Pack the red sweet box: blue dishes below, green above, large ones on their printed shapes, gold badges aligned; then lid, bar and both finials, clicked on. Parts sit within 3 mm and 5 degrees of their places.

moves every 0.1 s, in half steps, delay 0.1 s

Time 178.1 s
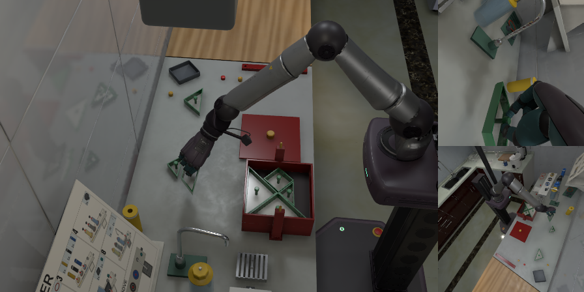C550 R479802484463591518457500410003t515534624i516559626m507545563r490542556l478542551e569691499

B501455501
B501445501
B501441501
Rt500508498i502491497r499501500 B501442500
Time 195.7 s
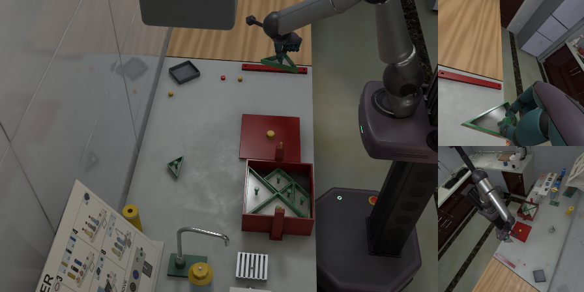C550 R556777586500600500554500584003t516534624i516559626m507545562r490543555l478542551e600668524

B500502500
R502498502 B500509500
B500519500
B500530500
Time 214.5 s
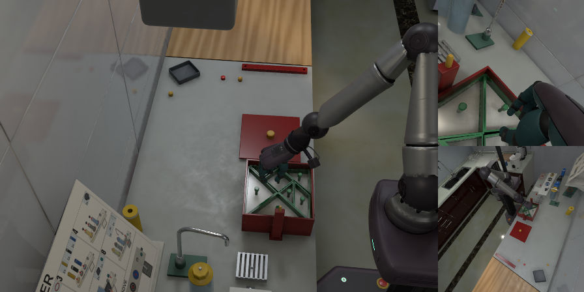C550 R543805470500600500401500483010t515529624i515565626m506544573r490540565l479539559e624685486

R526502403500492500500m500500502r500500501l500500501
R521504424500494500500
R513502454m500500501
hold
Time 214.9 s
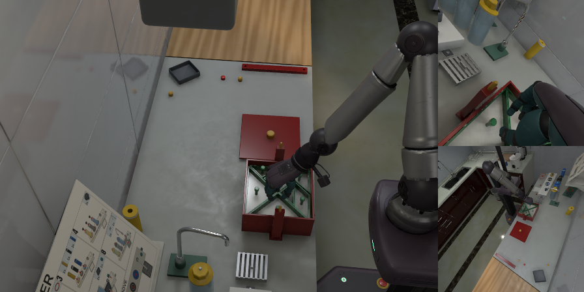C550 R546805457500600501402500479010t515529624i515565626m506544574r490540566l479539560e617680480

hold
hold
hold
R500510500
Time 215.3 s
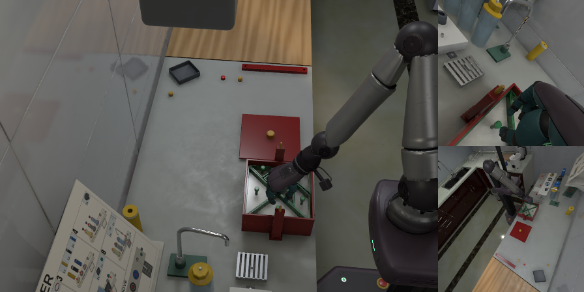C550 R546805456500600500402500479010t515529624i515565626m506544574r490540566l479539560e617679479

R500522502
R500536502
R500544502
R502544500
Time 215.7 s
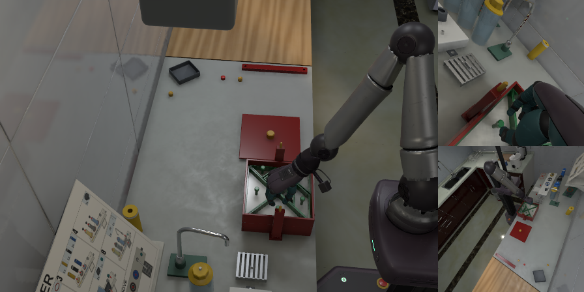C550 R546810456500600500402500479010t515529624i515565626m506544574r490540566l479539560e613682482

R502538500t500505500i501493500
R502526498500500500500
Ri501493500
Rt499505500i500498499
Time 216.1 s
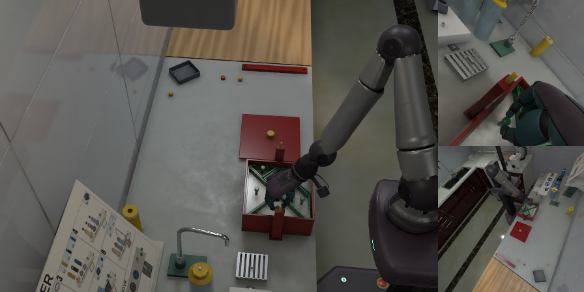C550 R546815456500600500402500479004t515532625i516560626m506544574r490540566l479539560e608685484

Rt500503499i501494498
Rt500507498i501490497m500500497r500500497l500500498
R502500500t501508497i502489497l501500497
Rt501509497i502489497m500500497r500500497
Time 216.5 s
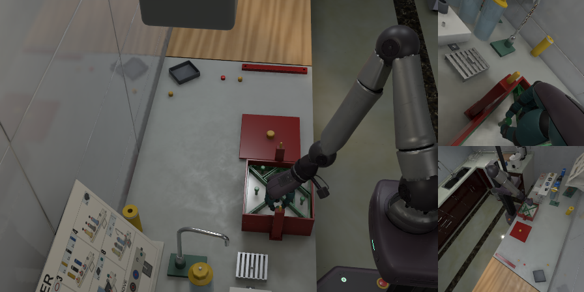C550 R546815456500600500402500479003t515533624i516558626m506544572r490540564l479539558e608685484

Rm500500497r500500497l501501497
Rm500500497r500500497
Rm500500497l500500498
Rm500500497r500500497l500500498
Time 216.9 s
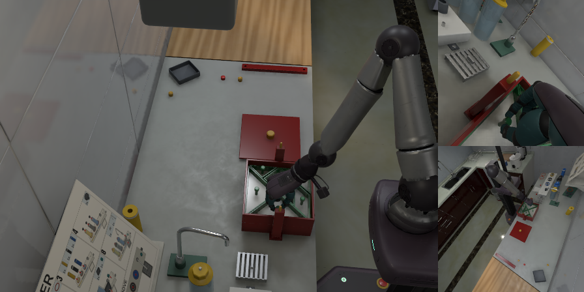C550 R546815456500600500402500479003t515533624i516558626m506544569r490540561l479540555e608685484

hold
R502498498m500500497r500501497l500501498
hold
R502500498t501508498i501491497m500500497l500501498
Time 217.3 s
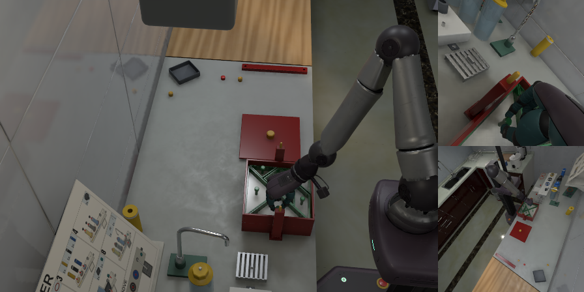C550 R546815456500600500402500479003t515533624i516558626m506544566r490541558l478541552e608685484

Rt500505499i500495498r500502499l500501499
Rm500500501r500501501l500500501
Rt501505499r500500502
Ri501495499m500500503l501499502
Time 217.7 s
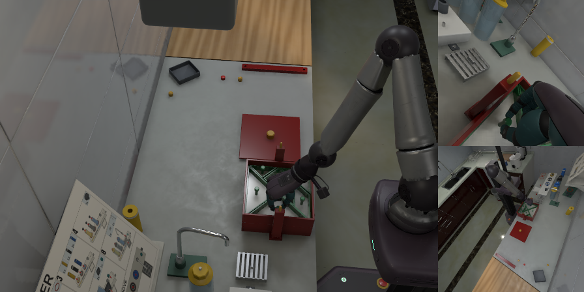C550 R546815456500600500402500479004t515532624i516558626m506544566r490542559l478541553e608685484

hold
hold
R500498498
hold
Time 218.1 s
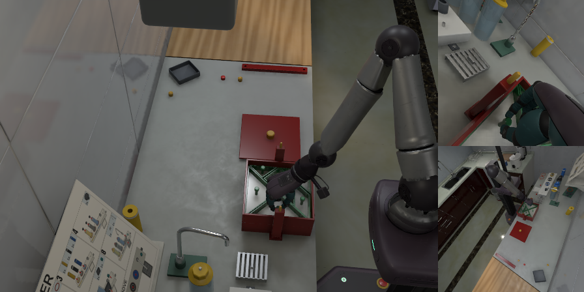C550 R546815456500600500402500479004t516532625i516558626m506544567r490541559l479540554e608685484

hold
R500500498
Rt501506498m500500501r500500501l500500501
R500500498
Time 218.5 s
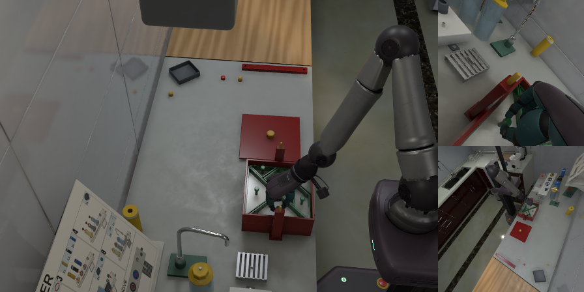C550 R546815456500600500402500479004t516532624i516558626m506544568r490541560l479540554e608685484

hold
hold
Rt500505499i500496499
R500498500t500502500i500499500
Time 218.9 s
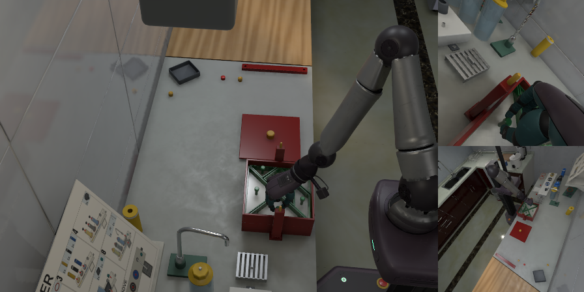C550 R546815456500600500402500479004t516532624i516558626m506544568r490541560l479540555e607685484

Rt500499500i500501500
R500496500t500497500i500503500
R500486502t500496500i500504500
R499474504500502500500
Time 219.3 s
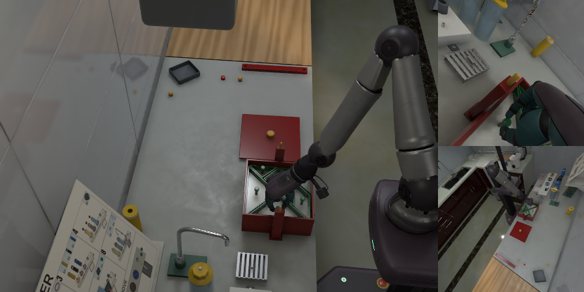C550 R545814456500600500402500479009t515528625i516561626m506544568r490541560l479540555e608685483

R493466507t500499500i499505500m500500501r500500501l500500501
R489464510t500502500i499503500m500499503r500500502l500500502
R491474509i499502499m500499504l500500503
Ri500500499r500500502l500500502
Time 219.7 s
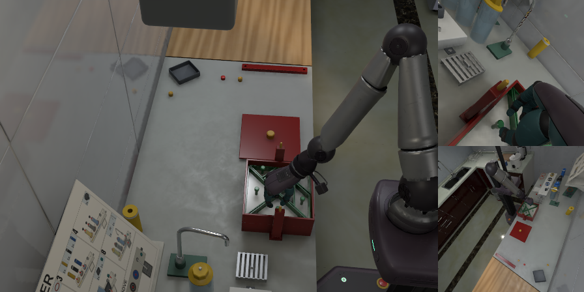C550 R544810457500600500402500480010t515529625i515564626m506543571r490541562l478540556e612682481

Rm500500502r499500502l500500502
Rm500500502
Rr500500502
hold
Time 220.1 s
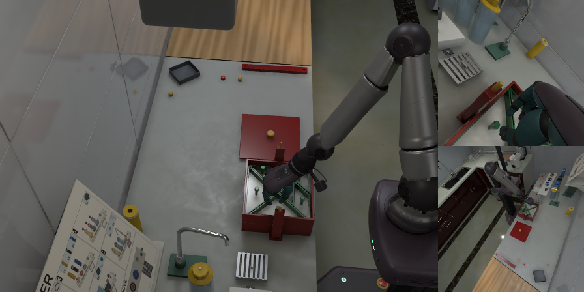C550 R544809458500600500402500480009t515530625i515564625m506543574r490541564l478540558e613682481

Rl501499501
Rt499496501i500506502m499500505r500499501
Rt499483502i500517502m499504521
Rt499469501i505533501m498525543r500499501
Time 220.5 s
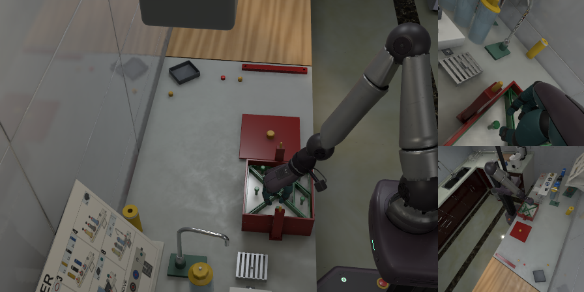C550 R544809458500600500402500480024t515520626i515575627m506544588r490541566l479539559e613682482

Rt500464498i505532498m498549544
Rt501473496i506524496m501559528
Ri505511497m502537508
Rm502519500
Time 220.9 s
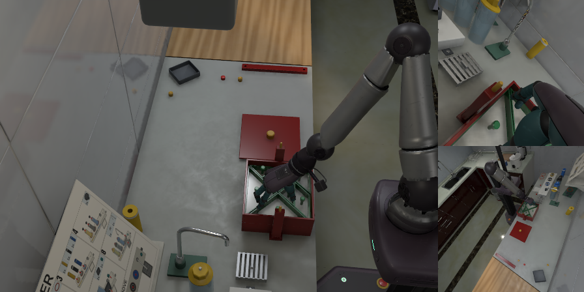C550 R544809458500600500402500480096t515489623i523603625m506601625r490540566l479539559e613682482

Rm501506500
hold
hold
R489486510500502500500t500511501i500495501m500494500
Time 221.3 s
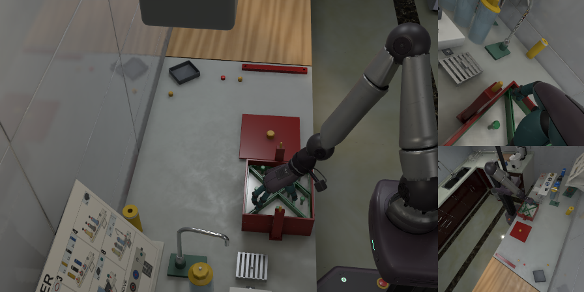C550 R544809458500600500402500480096t515488623i524606624m506606625r490540566l479539559e613682482

R475474524t500517501i500488501m500488500
R450464548500506500500t500516501i500486501m500488500
R429460567500508500500t500513500i500488500m500488500
R412466586500510500500t500514500i500489500m500488500
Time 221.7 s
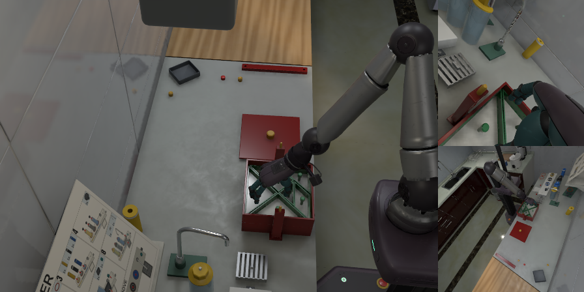C550 R536804465500600500401500483068t516507624i524590625m506591625r490540566l479539559e615682482

R401474595500512500500t499514500i500489500m500488500
R397484596500512502500t500511500i500489500m500488500
R401492593500512502500t500503500i500488500m500488500
R417498579t500502500i500495500m500495500
